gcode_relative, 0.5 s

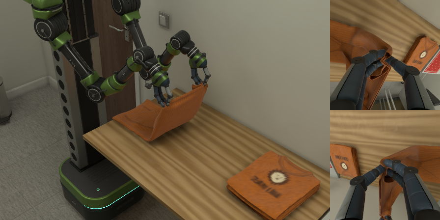R 634 -4 1095, 28 3 -96, -95 -10 -28, 0, tips 0 -7 146, 12 6 147, -12 6 147. L 632 243 1095, 27 7 -96, 93 25 28, 0, tips 0 7 146, 12 -6 147, -12 -6 147. Base. Camera 1726 -1020 2109, -60 55 -58, 68 73 0

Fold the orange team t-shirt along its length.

T1 G91 G1 X37.2 Y-0.6 Z-48.4 A-0.3 B3.8 C0.1 S0.0
T2 G91 G1 X36.9 Y0.8 Z-48.6 A-0.9 B3.5 C0.0 S0.0
